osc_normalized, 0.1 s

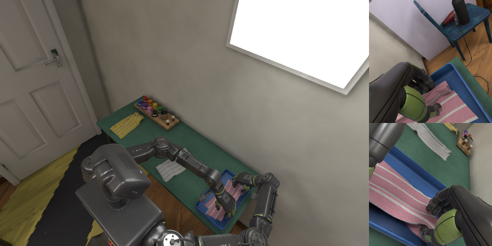R 553 -257 39, 0 1 -100, 0 100 1, 31, tips 15 24 124, 21 70 125, 4 70 125, -12 70 122, -28 73 109. L 383 -261 40, 0 0 -100, -1 100 0, 31, tips 15 -24 124, 21 -70 126, 4 -70 126, -12 -71 122, -27 -72 110. Base. Camera -62 -336 1076, 54 44 -72, 67 -74 5

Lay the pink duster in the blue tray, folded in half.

[0.002, 0.007, 0.028, 0.000, 0.000, 0.000, 0.33, 0.000, 0.000, 0.000, 0.000, 0.000, 0.000, 0.000, 0.000, 0.000, 0.000, 0.000, 0.000, 0.000, 0.000, 0.000, 0.000, 0.010, 0.026, 0.000, 0.000, 0.000, 0.35, 0.000, 0.000, 0.000, 0.000, 0.000, 0.000, 0.000, 0.000, 0.000, 0.000, 0.000, 0.000, 0.000, 0.000, 0.000, 0.000, 0.000, 0.000]
